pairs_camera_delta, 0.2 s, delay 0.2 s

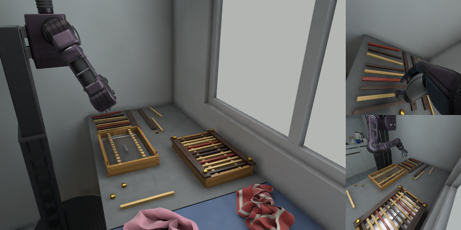R -365 -32 1348, 0 94 34, 24 -33 91, 11, tips 13 22 104, 13 55 105, 6 36 62, -8 34 55, -18 33 50. Base. Camera 614, -1 -92 -38

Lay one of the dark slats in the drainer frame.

position x=-29 y=-34 z=+88 rotation rx=-2.0 ry=-16.9 rz=-6.5 grip=+3 thumb thumb_x=+0 thumb_y=-2 thumb_z=+0 index index_x=-1 index_y=+3 index_z=+0 middle middle_x=+0 middle_y=+0 middle_z=+1 ring ring_x=+0 ring_y=+0 ring_z=+0 little little_x=+0 little_y=+0 little_z=+0 | base forward=+0 left=+0 turn_left=+0.0
